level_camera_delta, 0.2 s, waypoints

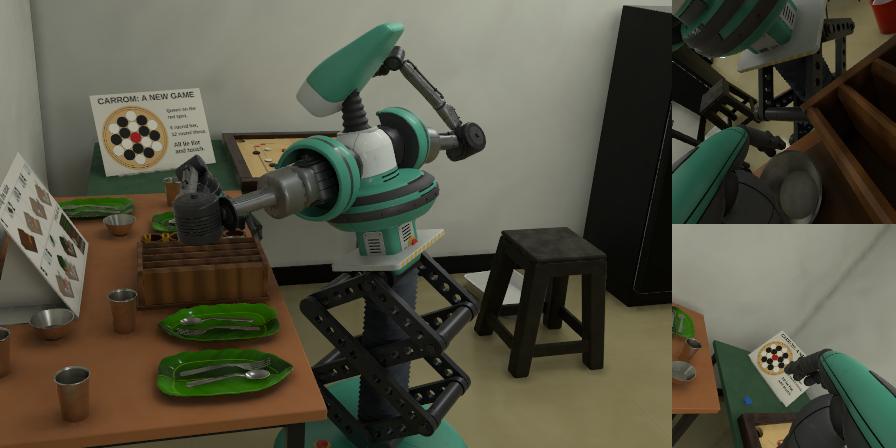R 9 461 2266, -44 88 17, -83 -47 31, 96, tips 15 -12 123, 21 106 124, 4 106 125, -13 107 122, -28 104 102. L -227 760 1798, 0 100 -1, -97 0 -25, 96, tips 15 12 123, 24 -104 125, 6 -105 125, -10 -41 60, -22 -40 54. Base. Camera 816, 2 36 93, 100 -4 0

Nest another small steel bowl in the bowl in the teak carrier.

Rt500500500i500500500 Lt500501500i500499500m500499500r500501503l500500503 B500500500
